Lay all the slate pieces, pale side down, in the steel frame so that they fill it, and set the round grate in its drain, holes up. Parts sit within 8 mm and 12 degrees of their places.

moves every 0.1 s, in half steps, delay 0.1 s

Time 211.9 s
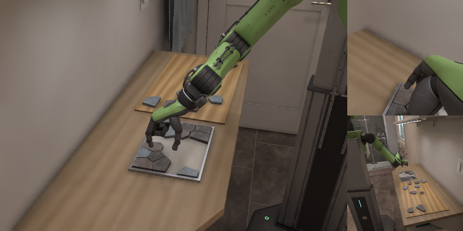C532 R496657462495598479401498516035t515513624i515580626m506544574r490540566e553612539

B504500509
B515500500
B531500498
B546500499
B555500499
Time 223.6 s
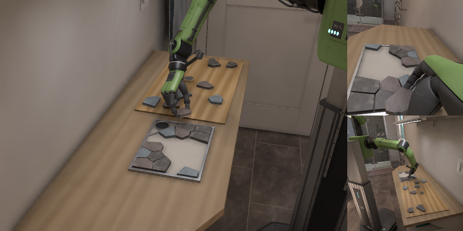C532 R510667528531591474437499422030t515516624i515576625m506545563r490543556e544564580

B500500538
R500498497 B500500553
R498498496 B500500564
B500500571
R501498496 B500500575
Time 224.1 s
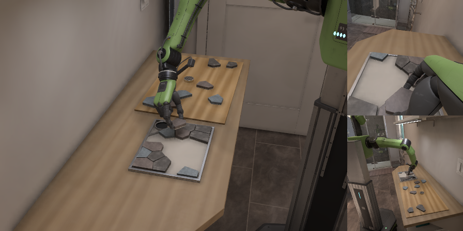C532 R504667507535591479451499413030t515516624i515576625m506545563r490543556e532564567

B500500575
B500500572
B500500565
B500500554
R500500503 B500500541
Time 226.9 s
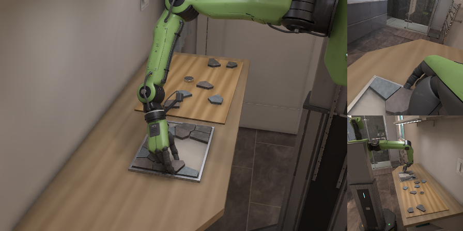C532 R504676466540591491480499402030t515516624i515576625m506545563r490543556e510574528

R500498500
hold
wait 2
R500500497502500501500
R498500496
Rt502517497i501484497
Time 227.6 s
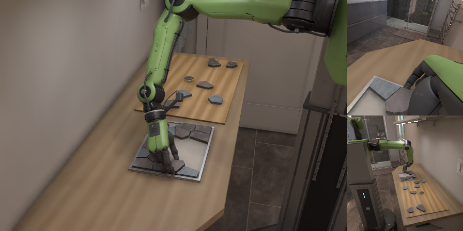C532 R504676466539591491480499402030t515516624i515576625m506545563r490543556e510574528

Rt501508499i500493499
Rt500499500i500501500
Rt500498500i501502500
Rt500497500i501503500
Rt500496500i500503500
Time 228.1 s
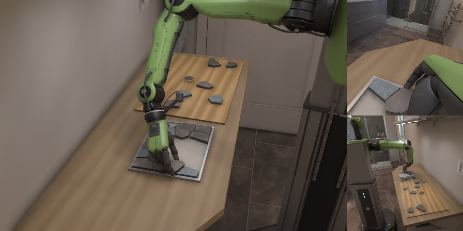C532 R503676466539592492480500402032t515514624i515578625m506545563r490543556e510573527

Rt500496500i500504500m500499504r500499503
Rm500499506r500498506
Ri500502500m500500507r500497507
Rm500500506r500498506
Rm500500505r500499504
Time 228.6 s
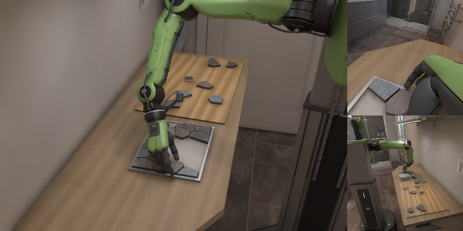C532 R503676466539592492480500402038t515510624i515583625m506544569r490541562e510573527

Rm500500504r500500503
hold
hold
R500498500
R500488500e502490501
R500470500e502472501
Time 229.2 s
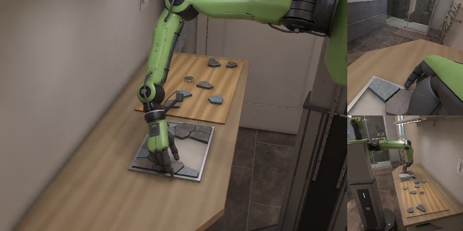C532 R503676466539592492480500402039t515510624i515583625m506544574r490540566e510573527

R503454500e502458501
R503444500e500452500
R502444501e498452499
R502450501e500454500
R502464501e503462505
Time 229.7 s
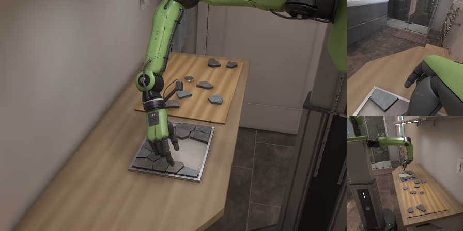C532 R503665465540591492481499402039t515510624i515583625m506544574r490540566e510563527

R502482501e503480505
Re502496504
R500500500
hold
hold
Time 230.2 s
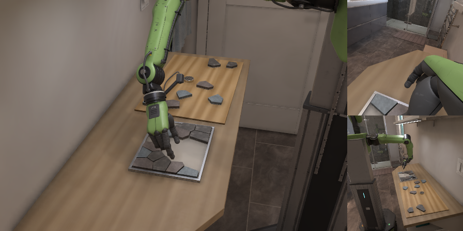C532 R503660466539592492480499402039t515510624i515583625m506544574r490540566e510558527

hold
B500500495
B500500486
B500500474
R500500503 B500500463
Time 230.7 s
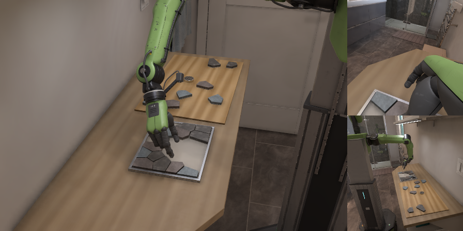C532 R503660469539592491478500402039t515510624i515583625m506544574r490540566e510558529

R500500503499502502500 B500500454
B500500445
B500500438
R502500501 B500500431
B500500425
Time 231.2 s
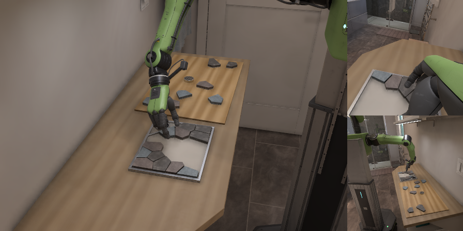C532 R502661493536592483460499409039t515510624i515583625m506544574r490540566e520558550

B500500420
B500500418
B500500416
R500500500 B500500416
B500500417
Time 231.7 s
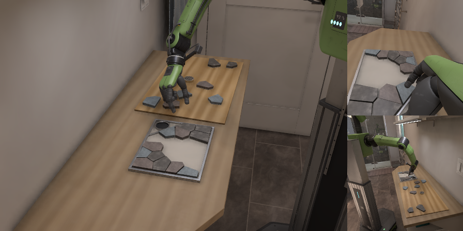C532 R510661530530592473435499424039t515510624i515583625m506544574r490540566e543558579

B500500420
B500500423
B500500429
B500500435
R500498497 B500500443
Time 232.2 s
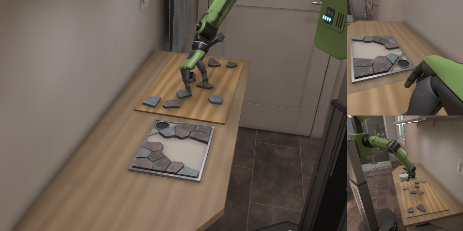C532 R527661562521592466417499445039t515510624i515583625m506544574r490540566e573558600

B500500452
B500500462
B500500472
B500500482
R497500497
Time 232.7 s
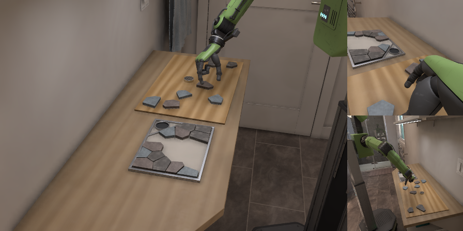C532 R540661577516592463409499458039t515510624i515583625m506544574r490540566e593558608

R498498496
hold
hold
R500500500
hold
hold
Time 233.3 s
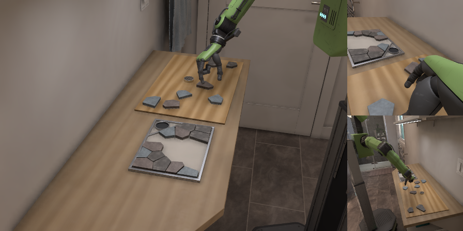C532 R539660577516592463409499458039t515510624i515583625m506544574r490540566e593558608

R505506528501504498500t500501500
R513512561501510498500
R525516595501516498500
R532516614503518497500
R538512622505520497500
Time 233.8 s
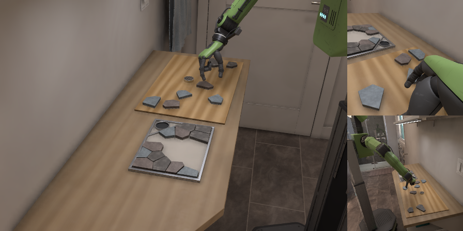C532 R542663591514592463406500466038t516510624i515583625m506544574r490540566e597560609

R541508622507522498500
R545504620507524501500
R552502618510524501500
R557502615512526502500
R562500613513528500500
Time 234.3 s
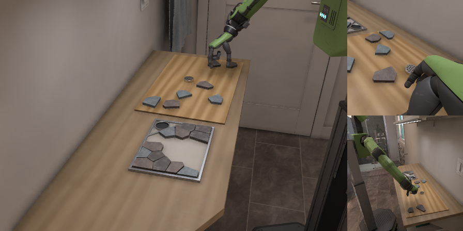C532 R554664622507594467401502485038t515511624i515583625m506544574r490540566e605566609

R567498610514528502500
R566494604516528503500
R559492587513524503500
R548492567512520502500
R527496539507512501500
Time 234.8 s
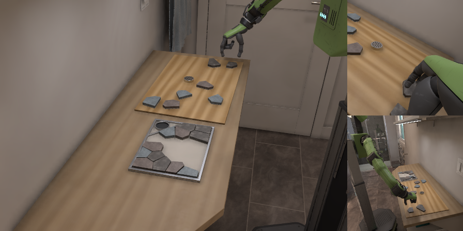C532 R570663649498597477400500509038t515511624i515583625m506544574r490540566e613573607

hold
hold
hold
hold
hold
R500504500
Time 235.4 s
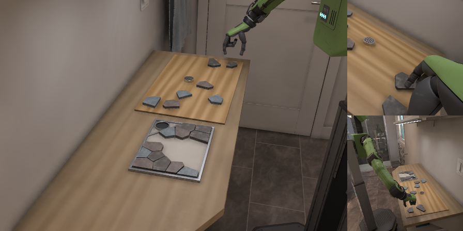C532 R572663652497598479401500513038t515511624i515583625m506544574r490540566e614575606

R500518500e500516500
R500534500e500534500
R500548500e500544500
R500552500e500548500
R500546500e500546500
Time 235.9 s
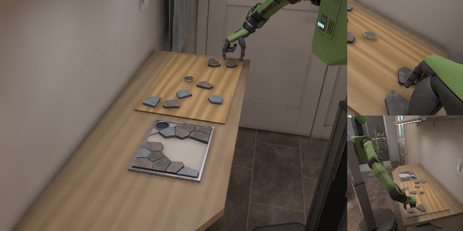C532 R572671652497598479401500513038t515511624i515583625m506544574r490540566e614581606

R499530502e499532502
R499512502
hold
hold
hold
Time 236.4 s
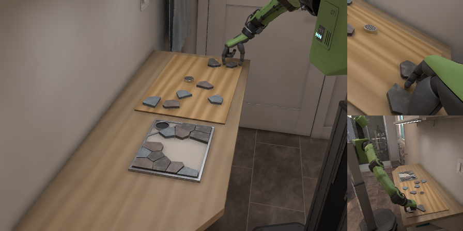C532 R572676652497598479401500513038t515511624i515583625m506544574r490540566e614588606

hold
Rt500505500i500495500
hold
Ri500495500
Rt500504500i500495500
Ri499495500
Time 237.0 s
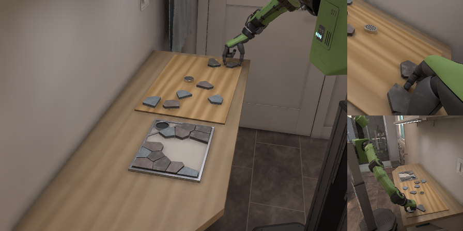C532 R572676652497598479401500513031t516515624i515578625m506544574r490540566e614588606

Rt500503500i500495500
Rt500504500i500495500
Rt500503500
Rt500510498i501490498m500500498r500500498
Rt501516497i502484496m500500497r500500497
Rt501517497i502484496m500500497
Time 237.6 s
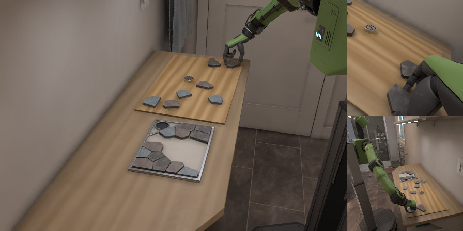C532 R572676652497598479401500513027t515517624i515574626m506544574r490540566e614588606

Rt501519497i502483496m500500497r500500497
Rm500500497r500500497
Rm500500497
Rm500500497r500501497
R500498500
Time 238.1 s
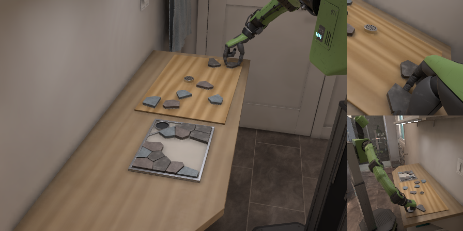C532 R572676652497598479401500513025t515518624i515572625m506544569r490540561e614588606

R500488500m500500497r500501497e500488500
R500472500e500472500
R500456497e499458502
R501446496t502518496m500501498r500501498e499450502
R500446497e499450502
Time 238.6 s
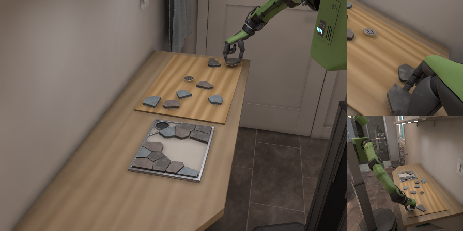C532 R572670652497598479401500513025t515518624i515572625m506544565r490542557e614580606

R501454498e500452500
R501468498e503464500
hold
hold
hold
